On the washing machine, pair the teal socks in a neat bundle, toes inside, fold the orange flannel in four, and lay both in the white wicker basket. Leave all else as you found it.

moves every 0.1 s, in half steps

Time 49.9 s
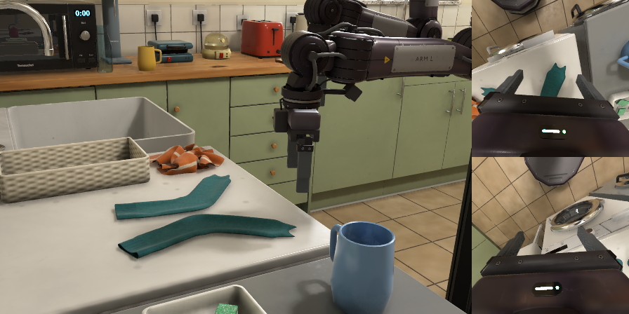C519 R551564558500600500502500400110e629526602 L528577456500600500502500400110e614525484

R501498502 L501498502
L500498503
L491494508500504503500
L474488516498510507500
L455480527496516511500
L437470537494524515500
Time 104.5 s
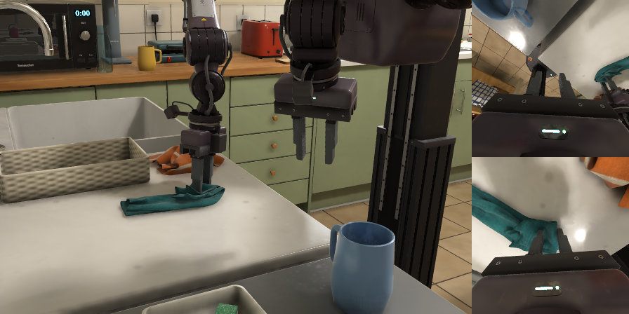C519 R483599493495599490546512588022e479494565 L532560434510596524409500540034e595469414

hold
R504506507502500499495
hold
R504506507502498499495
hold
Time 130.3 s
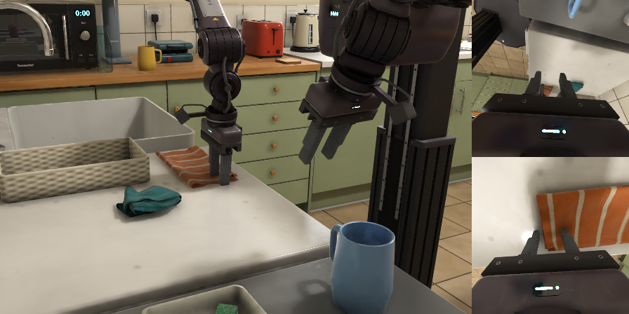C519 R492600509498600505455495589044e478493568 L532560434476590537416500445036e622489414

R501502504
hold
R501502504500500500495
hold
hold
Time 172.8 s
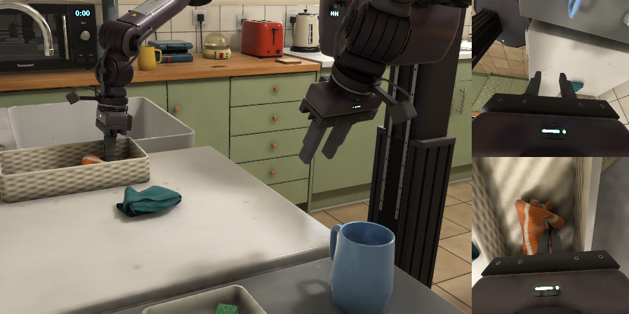C519 R427598524490599488456507590004e476495586 L532560434476590537416500445036e622489414

hold
R503504503
hold
hold
R503494500502500499505
R502480496
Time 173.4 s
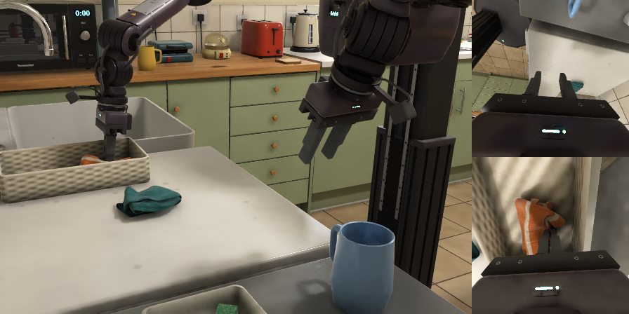C519 R427597524491599488456507590002e476495585 L532560434476590537416500445036e622489414

R501460486501502502500
R501444483503502503500
R505436481504500502500
R505434478
R507434474504500502500
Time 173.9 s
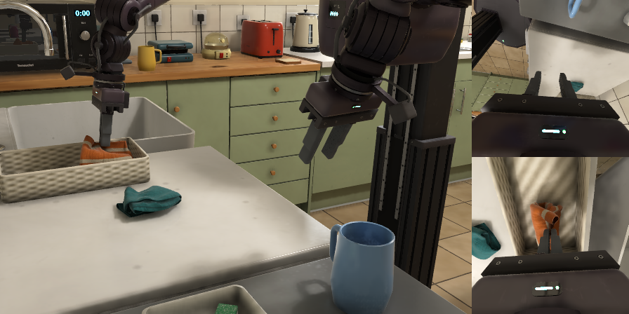C519 R427581518489599490457504590003e476488583 L532560434476590537416500445036e623489414

R508434472
R508434472504500502500
R507436474504500502500
R506448479
R505466488501500502500
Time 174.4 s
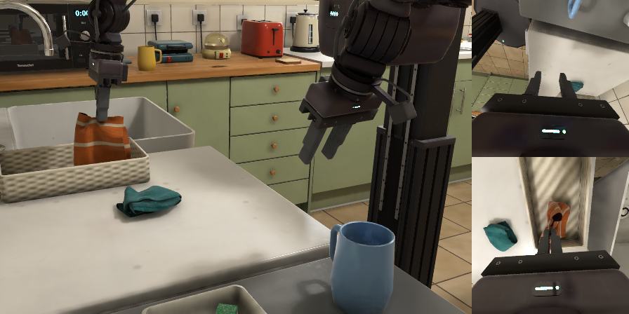C519 R429565510488599494457500590002e477480576 L532560434476590537416500445036e622489414

R505484496
hold
hold
hold
hold
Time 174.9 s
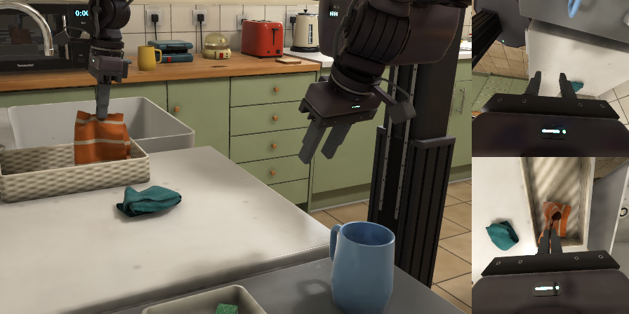C519 R429564510487599494457500590002e477479575 L531560434476590537416500445036e622489414

hold
hold
hold
hold
hold
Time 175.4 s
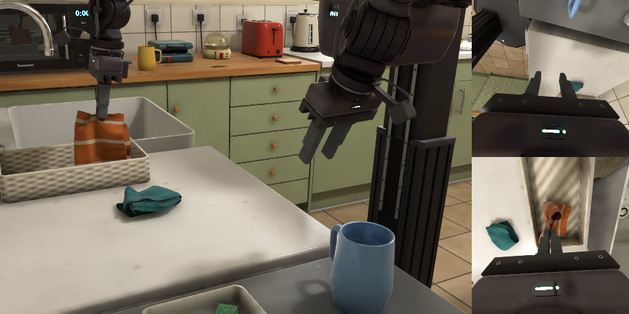C519 R429564510487599494457500590002e477479575 L532560434476590537416500445036e622489414

hold
hold
R507504499
R512514495497500497500
R519526492495500497500
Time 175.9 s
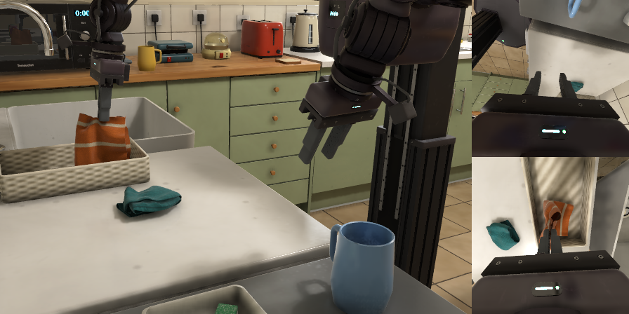C519 R431567509489599493457502590002e477480575 L532560434476590537416500445036e622489414

R523534494492500496500
R515538508488500495500
R502540524482498491500
R494538536479498491500
R491536539481500493500e498522551
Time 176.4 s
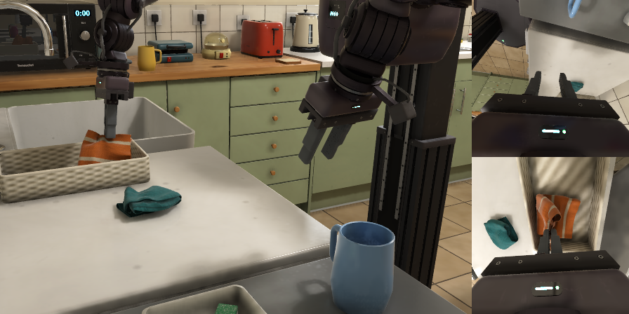C519 R432577513495598479457517589003e475487586 L531560434476590537416500445036e622489414

R490536535482500491500 Le495498497
R490538532482498491500
R490538529484498493500
R492540525485498494500
R493538519488500495500
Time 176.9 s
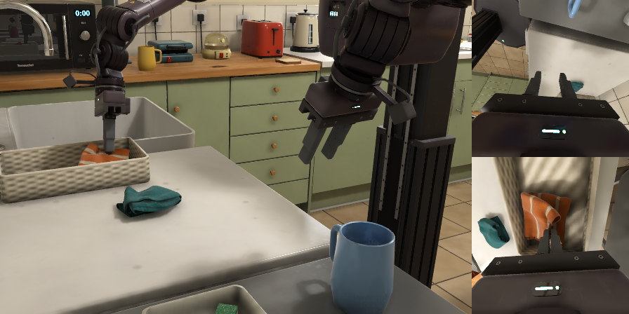C519 R429587520501594466457532585003e476493596 L532560434476590537416500445036e622489414

R496536517491500495500
R499526511493500498500
R501518507
hold
R503502503
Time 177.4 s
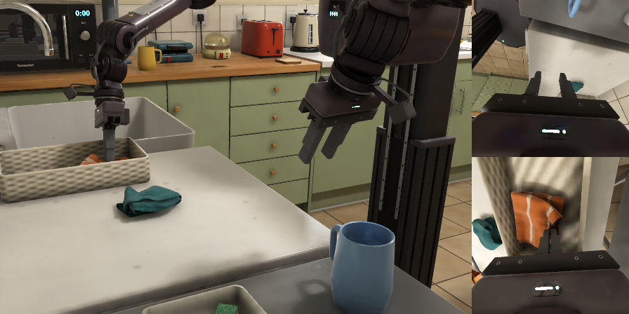C519 R428594522503592461458537583003e477497597 L532560434476590537416500445036e622489414

hold
R501500502499500498500
hold
hold
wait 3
R504496502
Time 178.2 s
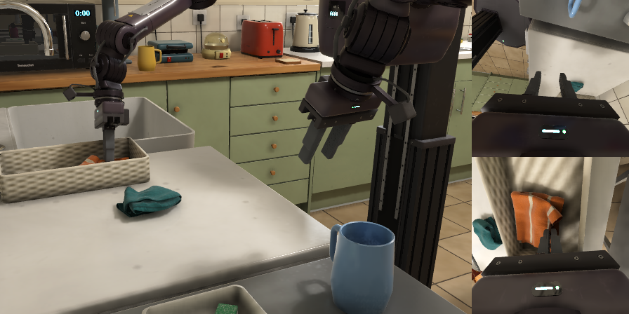C519 R428594522504592461458537583003e477498597 L532560434476590537416500445036e622489414

hold
R501498502
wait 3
R503498503500500500514
hold
hold
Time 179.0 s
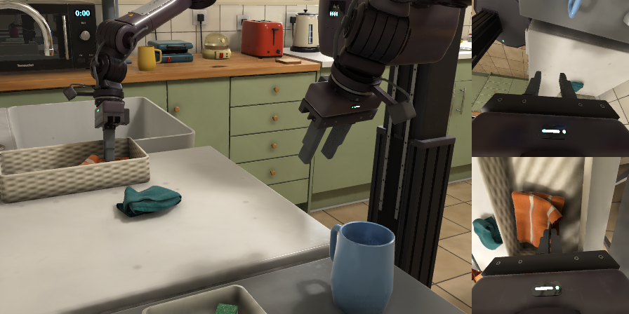C519 R429594522504592461458537583003e477498597 L532560434476590537416500445036e622489414

hold
hold
hold
R501498504503500503500
R499498508507500505500
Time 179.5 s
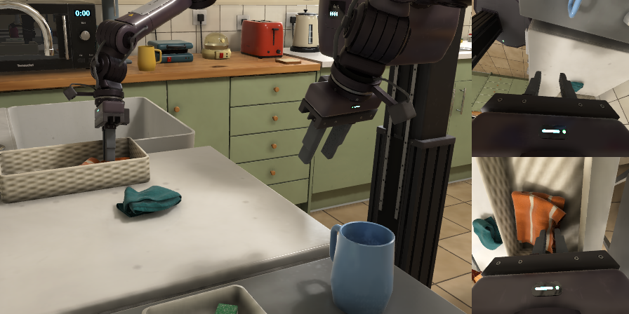C519 R428594522503592461458536583017e476497597 L531560434476590537416500445036e622489414

R496498514516500507500
R494496518525502511500
R491484518526502512500
R491466518526502512500
R494448508523502512500
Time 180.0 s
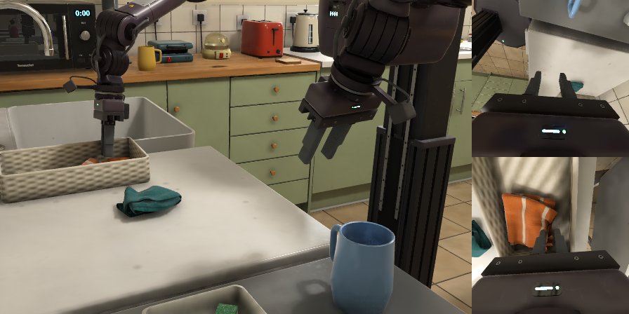C519 R426592526495598478457517588017e476492592 L531560434476590537416500445036e622489414

R499440496519502510500
R501444489516500507500
R501458486511500504500
R502476490505500503500
R502490499
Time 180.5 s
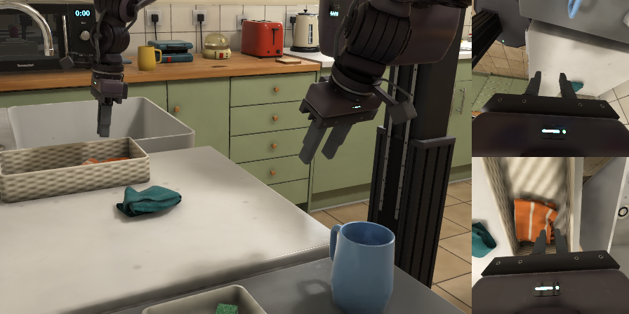C519 R426578523487599494457500590017e476485585 L532560434476590537416500445036e622489414

hold
R501498504
hold
R508498494500500500507
R517498480
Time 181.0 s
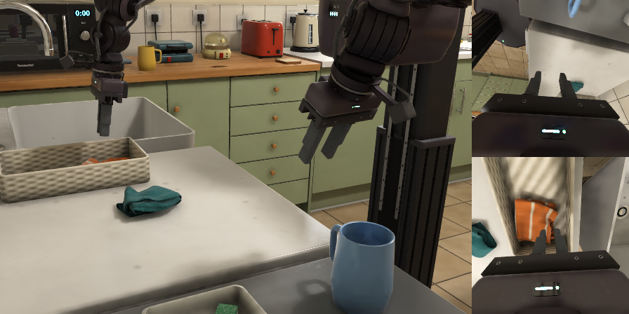C519 R426578523487599494457500590017e476485585 L531560434476590537416500445036e622489414

R530496461500498503526
R544496440497496505500
R553496427497496505540
R556496424497496505540
R556498424497496505540
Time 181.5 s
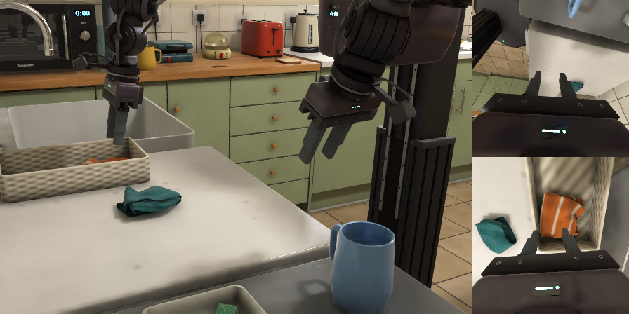C519 R437577506484598492454500589054e476485577 L532560434476590537416500445036e622489414

R556500424497496505535
R555500422497496505536
R554500424497496505500
R555502425497496505513e521504438
R555506425497496505500e526506434
